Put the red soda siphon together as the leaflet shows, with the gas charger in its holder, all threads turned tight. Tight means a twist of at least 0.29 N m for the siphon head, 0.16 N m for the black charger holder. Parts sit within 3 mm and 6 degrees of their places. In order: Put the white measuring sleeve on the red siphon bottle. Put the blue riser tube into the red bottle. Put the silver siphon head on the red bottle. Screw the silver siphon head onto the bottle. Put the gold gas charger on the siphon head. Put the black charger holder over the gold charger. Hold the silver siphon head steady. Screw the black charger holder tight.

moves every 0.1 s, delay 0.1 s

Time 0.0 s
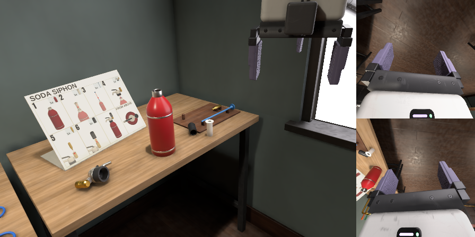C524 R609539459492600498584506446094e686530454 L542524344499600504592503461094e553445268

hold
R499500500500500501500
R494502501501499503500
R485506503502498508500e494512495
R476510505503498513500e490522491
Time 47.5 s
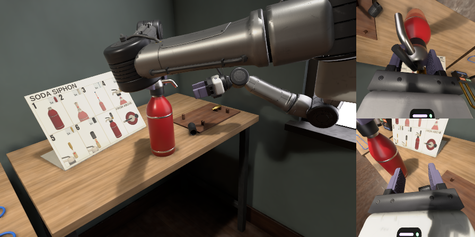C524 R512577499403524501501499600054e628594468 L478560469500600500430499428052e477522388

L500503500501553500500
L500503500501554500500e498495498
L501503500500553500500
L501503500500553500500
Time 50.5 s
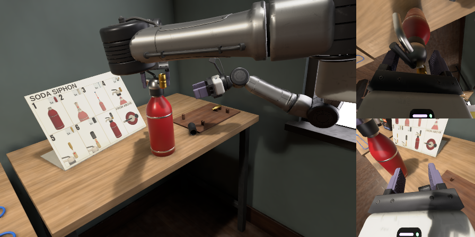C524 R512577499403524501501499600054e628594468 L478558469500600499600500508070e475513388

L499467500500488500500
L499476500500476500500
L499487500500462500500
L499496500500453500500e499495500
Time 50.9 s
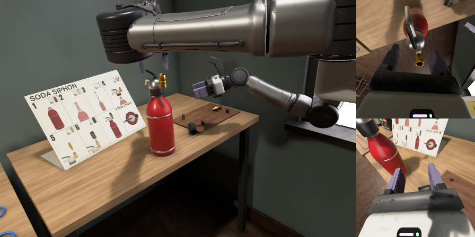C524 R512577499403524501501499600054e628594468 L478544469500600500596500527070e475507388

L500500500500449500500
L499500499500448500500
L500500499500448500500
L500500499500448500500
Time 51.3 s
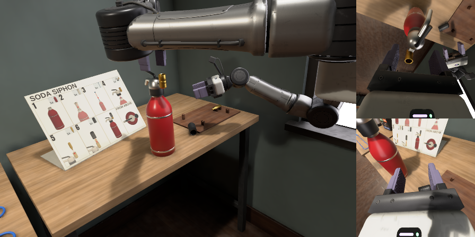C524 R512577499403524501501499600054e628594468 L478543469500600500552500585070e475507388

L500500500500448500500e500499500
L500501500500448500500
L500500500500448500500
L501500499500448500500
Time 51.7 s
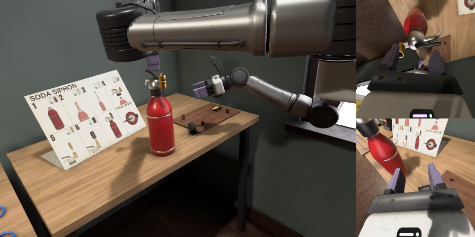C524 R512577499403524501501499600054e628594468 L478543469499600500476500597070e475507388

Re499500500 L501500499500448500500e500499500
L500500499500448500500
L500500500500448500500
L500501500500448499500
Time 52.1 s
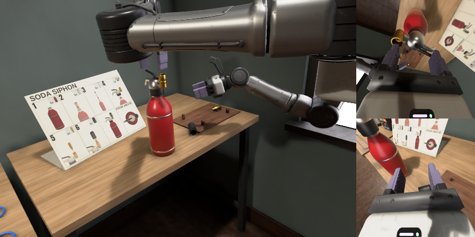C524 R512577499403524501501499600054e628594468 L478543469499600500414500551070e475507388

L501500500500448500500e500501499
L501499500500448500500
L501500500500448500500
L500501500500448500500e500500501
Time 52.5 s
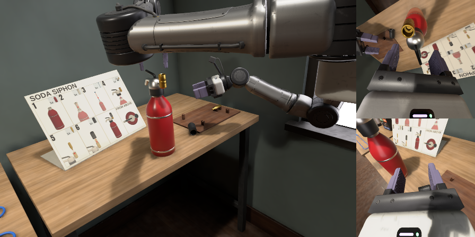C524 R512577499403524501501499600054e628594468 L478543469500600500403500475070e475508388

L500502500500450500500
L500504500500454500500
L501514500500467500500
L501524500500482500500
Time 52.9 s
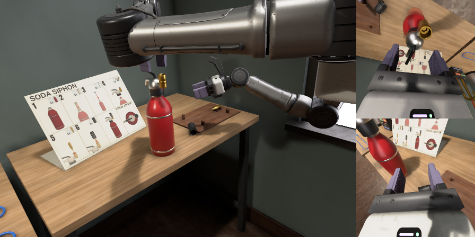C524 R512577499403524501501499600054e628594468 L478544469500600500446500416070e475509388

L500531500500492500500
L500531500e500512497
L500523500
L500513500500500500472
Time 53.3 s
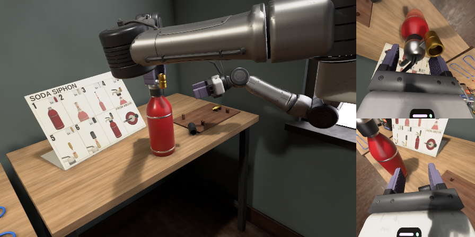C524 R512577499403524501501499600054e628594468 L478556469500600500462500408070e475515387

L500507500
L500503500
L500501500
hold
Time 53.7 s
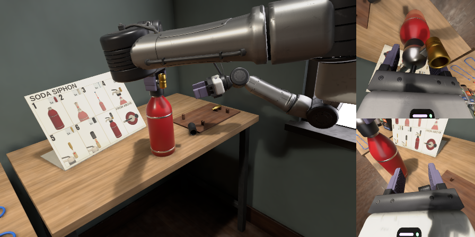C524 R512577499403524501501499600054e628594468 L478560469500600500462500408063e476517387

hold
hold
hold
hold
L500501500500508500500
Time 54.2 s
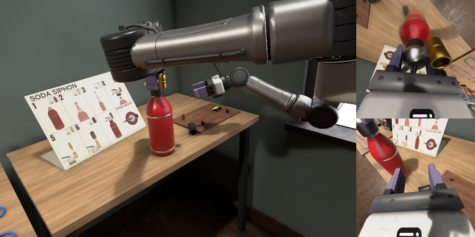C524 R512577499403524501501499600054e628594468 L478560469500600500462500408052e476517387

L500502500500517500500
L500502499500528500500
L500502499500538500500
L500502499500545499500
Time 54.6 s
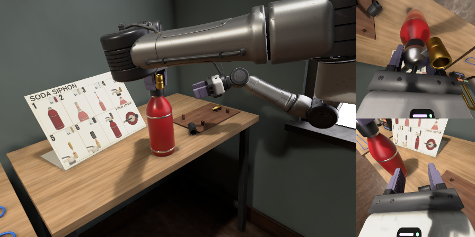C524 R512577499403524501501499600054e628594468 L478560469500600499435499424052e476517388

L500502499500550499500e499495498
L500502500500551499500
L500502500500549499500
L501502500500537500500
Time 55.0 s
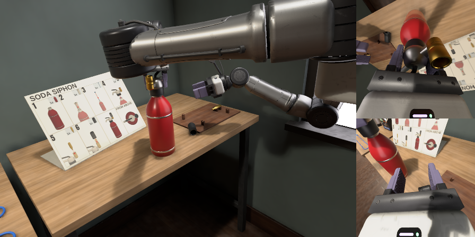C524 R512577499403524501501499600054e628594468 L478561469500600499401500488052e475516387

L501502500500524499500
L501502500500518499500
L502502500500517499500
L502502500500517499500
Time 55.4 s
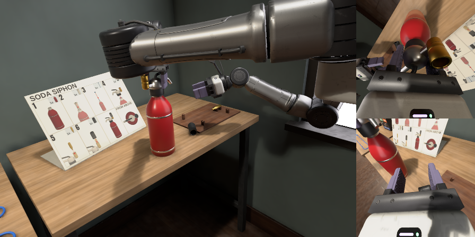C524 R512577499403524501501499600054e628594468 L478561469499600499403500525052e475516387

L502502500500520499500
L502502500500532499500e500497501
L502502500500544499500
L502502499500550499500
